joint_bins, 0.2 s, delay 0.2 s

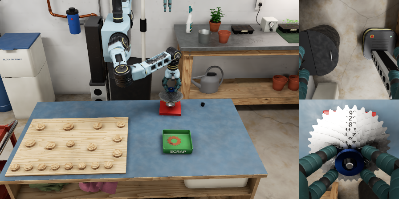R joints 30 79 -23 120 86 -101 -145, 387 -358 156, 0 0 -100, -100 0 0, 31, tips 19 -24 131, 19 24 131, -19 24 131, -19 -24 131. L joints 5 133 7 92 134 -98 96, 383 422 397, 0 0 -100, 0 -100 0, 112, tips 19 66 131, 19 -66 131, -19 -66 131, -19 66 131. Torso joints 755. Base. Camera 277 -1733 1031, -1 82 -57, 100 1 0

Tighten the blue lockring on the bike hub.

127 129 129 129 128 130 137 12 128 131 128 128 125 128 128 126 128 128 130 128 128 128 128 128 128 128 128 255 128 128 128 128 128 128 128 128 128 128 128 128 128 128 128 128
